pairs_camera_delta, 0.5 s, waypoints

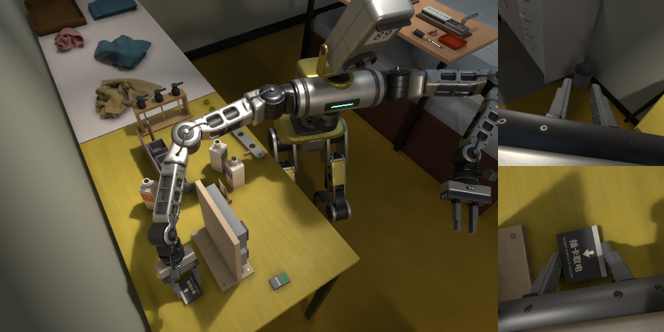R -181 362 959, 25 85 46, -84 43 -34, 57. L 592 168 877, -19 95 -27, -98 -16 13, 28. Base. Camera 995, 0 -62 -79

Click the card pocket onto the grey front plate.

R: position x=+8 y=-43 z=-54 rotation rx=-5.4 ry=-0.5 rz=-4.7 grip=-10 | base forward=+0 left=+0 turn_left=+0.0
